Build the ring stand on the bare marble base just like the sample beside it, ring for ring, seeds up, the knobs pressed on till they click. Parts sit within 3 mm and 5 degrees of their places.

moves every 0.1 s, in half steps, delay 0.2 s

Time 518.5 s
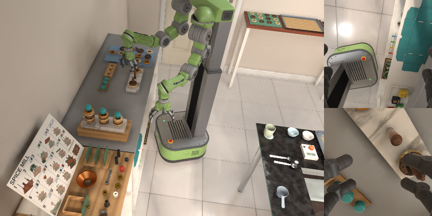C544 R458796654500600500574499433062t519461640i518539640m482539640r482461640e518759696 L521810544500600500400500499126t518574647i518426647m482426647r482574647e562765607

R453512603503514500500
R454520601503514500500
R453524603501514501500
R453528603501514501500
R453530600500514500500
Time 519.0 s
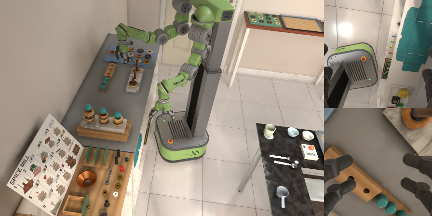C544 R445799680500600500566500425062t519461640i518539640m482539640r482461640e514760705 L521810544500600500400500499126t518574647i518426647m482426647r482574647e562765607

R453530600500514500500
R454530601501512501500
R454528601501512501500
R454530601501512501500
R454528598501512501500
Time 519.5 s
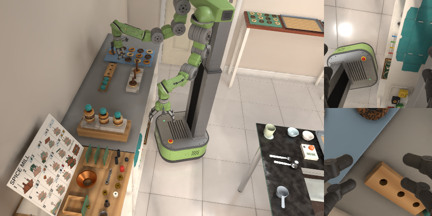C544 R433807705501600500557499418062t519461640i518539640m482539640r482461640e508763713 L521810544500600500400500499126t518574647i518426647m482426647r482574647e562765607

R454530598501510501500
R453528597501508501500
R458526593500508503500
R467520574501506504500
R478514553503504503500
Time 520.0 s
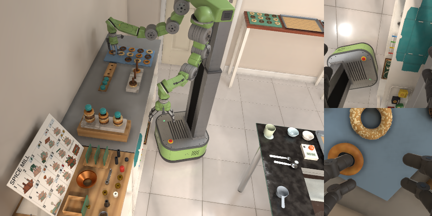C544 R420815730501600499549499413062t519461640i518539640m482539640r482461640e497761723 L521810544500600500400500499126t518574647i518426647m482426647r482574647e562765607

R489506526501502501500
R497500508
hold
hold
hold
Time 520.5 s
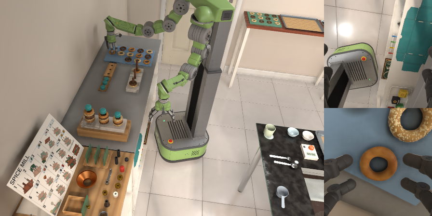C544 R416818740500600500547500412062t519461640i518539640m482539640r482461640e492759728 L521810544500600500400500499126t518574647i518426647m482426647r482574647e562765607

hold
R503498497
hold
hold
hold
R501514501t500504495i500495493m500495493r500505493
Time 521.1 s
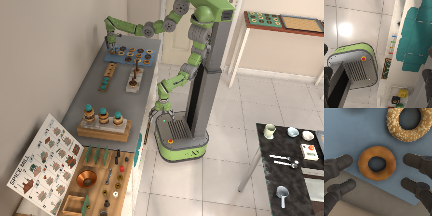C544 R416818739500600500547500412062t519461640i518539640m482539640r482461640e492759728 L521810544500600500400500499126t518574647i518426647m482426647r482574647e562765607

R501528501t500505493
R503530503i500496493m500495493r500505493
R501522501i500496496m500496496r500505496
R503516500t500501499i500495498m500495498r500505498
R503510500t500501498i500495499m500496499r500505499
R503504500t500502498m500495500r500505500
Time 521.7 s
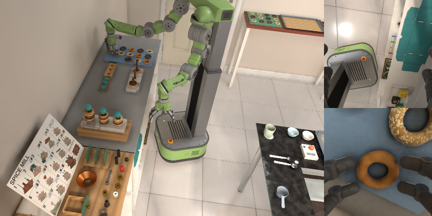C544 R416824739500600500547500411050t519466633i518532632m482532632r482468631e492760728 L521810544500600500400500499126t518574647i518426647m482426647r482574647e562765607

Rt500503499i500500499m500495500r500500499
Rt500504500m500495500r500499500
Rt500504500m500500499
Rt500499500i500498500m500498499r500502500
R503498500t499501499i500494498m500494497r500506498
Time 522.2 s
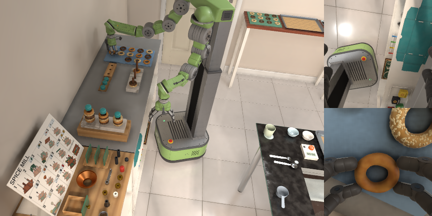C544 R416825739500600500547500412044t519469631i518530630m482527631r482470631e492761728 L521810544500600500400500499126t518574647i518426647m482426647r482574647e562765607

R504482496500498500500t499503498i500491497m500490496r500509497
R508464488t500505498i500491497m500491497r500509497
R517448465500496500500i500493498
R533444438500492500500
R544450414500490500500t500504499
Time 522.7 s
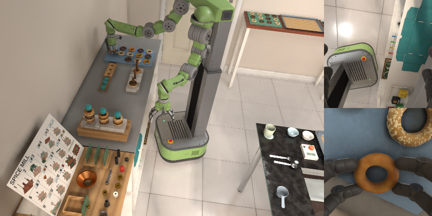C544 R416822739500600500547500412041t518470631i518527629m482525630r482471630e493760727 L521810544500600500400500499126t518574647i518426647m482426647r482574647e562765607

R550460403500490500500
R551468399499488499500
R550468398499486499500
R550468398500486497500
R550470398500486497500
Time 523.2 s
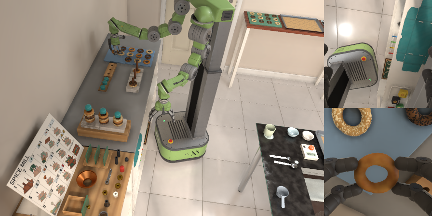C544 R427811718499600500554501416041t519470631i518527629m482525630r482471630e503763719 L521810544500600500400500499126t518574647i518426647m482426647r482574647e562765607

R551470396499484499500
R553470398499484499500
R551468399499484499500
R551468399499484499500
R551472399499484499500
